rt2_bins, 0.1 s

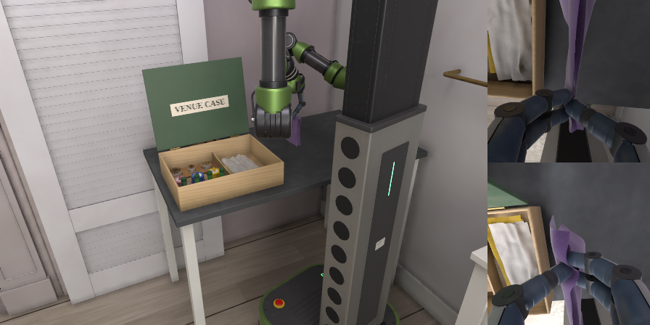R 414 -54 237, 0 0 -100, -21 -98 0, 0, tips 0 -5 142, 12 5 144, -12 6 144. L 264 -22 237, 0 0 -100, -21 -98 0, 0, tips 0 5 142, 12 -6 144, -12 -6 144. Base. Camera -675 858 715, 73 -51 -46, -59 -81 -4

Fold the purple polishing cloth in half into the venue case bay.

0 128 128 128 128 128 128 255 128 128 128 128 128 128 128 128 128 128 128 128 128 128 128 255 128 128 128 128 128 128 128 128 128 128 128 128
